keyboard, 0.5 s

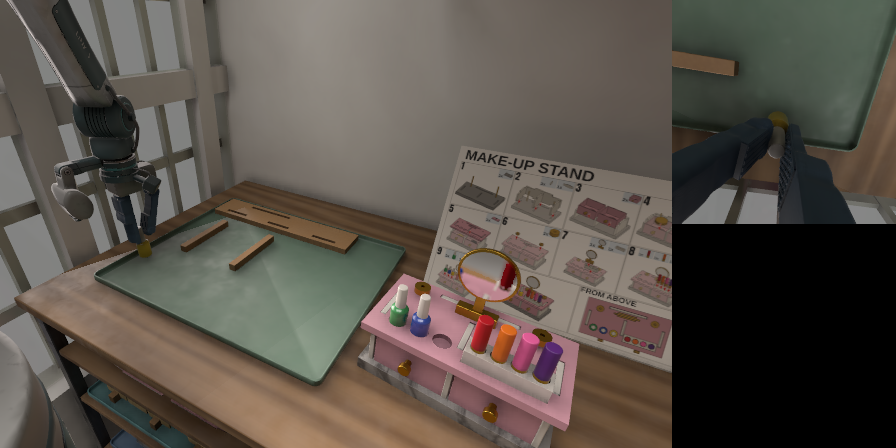R -403 421 670, 0 100 0, -57 0 -82, 13. Base. Camera 483, 2 49 87, 100 -4 0

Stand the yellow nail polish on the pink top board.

> d20 r84 s30 x13
